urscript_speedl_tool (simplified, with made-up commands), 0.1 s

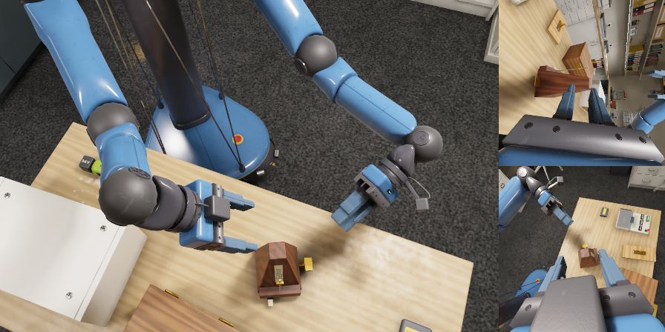R -51 672 208, 64 76 4, 6 0 -100, 64. L 139 835 266, -73 34 -60, -48 -87 8, 27. Camera 1062, -6 90 43, 100 7 0

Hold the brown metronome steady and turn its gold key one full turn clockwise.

right: speedl(in_tool([-0.059, 0.002, 0.073, 0.00, 0.00, 0.00]), a=5)
right: rq_move(81)
left: speedl(in_tool([-0.031, -0.083, 0.029, 0.00, 0.00, 0.00]), a=5)
left: rq_move(181)
